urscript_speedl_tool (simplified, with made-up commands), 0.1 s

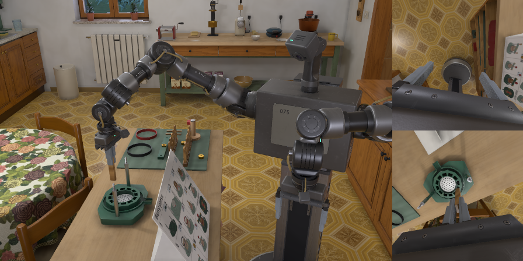R -329 687 1217, 0 100 0, -31 0 -95, 8. L 278 673 841, 0 100 0, -88 0 47, 110. Base. Camera 932, -1 42 91, 100 2 0

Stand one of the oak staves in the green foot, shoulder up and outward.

right: speedl(in_tool([-0.001, 0.000, 0.202, 0.00, 0.00, 0.00]), a=5)
right: rq_move(255)
left: speedl(in_tool([0.000, 0.000, 0.000, 0.00, 0.00, 0.00]), a=5)
left: rq_move(0)
set_base([0.000, 0.000, 0.00])
